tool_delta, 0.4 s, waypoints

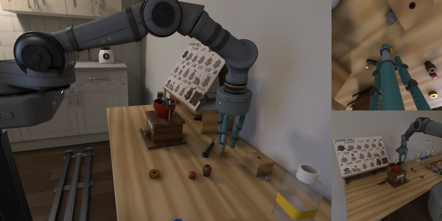R 219 330 564, 5 99 13, 42 10 -90, 37. Base. Camera 381, 1 36 93, 100 -4 0

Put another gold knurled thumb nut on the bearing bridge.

R499501502492487454500 B500500500
